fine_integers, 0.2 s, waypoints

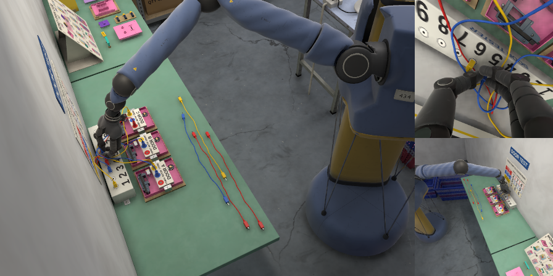R 306 -1181 97, 22 -35 -91, 50 84 -20, 0, tips 0 -12 175, 15 -1 169, -15 13 176. Base. Camera 1211 -521 1375, -61 -15 -78, -14 99 -8
30625,-118127,9747,6849,27192,-4154,0,0,-1211,17450,1517,-54,16873,-1517,1315,17604,0,0,0

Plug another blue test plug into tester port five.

30647,-118077,9406,6849,27208,-4136,0,0,57,16871,1517,-312,16722,-1517,-416,16828,1,2,-4
